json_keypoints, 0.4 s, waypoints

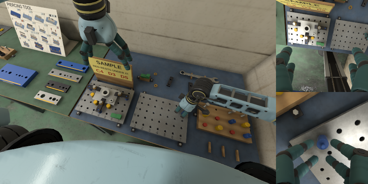R 365 -197 45, -3 1 -100, -83 55 3, 31, tips 19 -23 131, 19 24 131, -19 15 129, -19 -15 129. L 362 142 376, 0 0 -100, 0 -100 0, 112, tips 19 66 131, 19 -66 131, -19 -66 131, -19 66 131. Base. Camera 119 10 634, 48 7 -87, 15 -99 0
{"right": {"points": [368.6, -198.2, 165.0, 386.2, -210.8, 44.3, 343.7, -182.8, 45.9], "thumb": [18.6, -23.0, 130.6], "index": [18.6, 24.0, 131.0], "middle": [-18.6, 15.2, 128.9], "ring": [-18.6, -15.5, 128.9]}, "left": {"points": [362.7, 142.5, 495.7, 362.5, 76.5, 375.8, 362.4, 208.2, 375.7], "thumb": [18.6, 66.1, 131.0], "index": [18.6, -66.1, 131.0], "middle": [-18.6, -66.1, 131.0], "ring": [-18.6, 66.1, 131.0]}, "base": [0.0, 0.0, 0.000]}

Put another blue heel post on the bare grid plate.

{"right": {"points": [367.5, -199.9, 182.6, 386.4, -212.6, 62.0, 343.6, -184.3, 63.3], "thumb": [18.6, -24.0, 131.3], "index": [18.6, 24.0, 130.9], "middle": [-18.6, 23.2, 130.9], "ring": [-18.6, -22.5, 130.9]}, "left": {"points": [362.4, 141.9, 495.9, 362.3, 75.9, 376.0, 362.2, 207.6, 375.8]}}
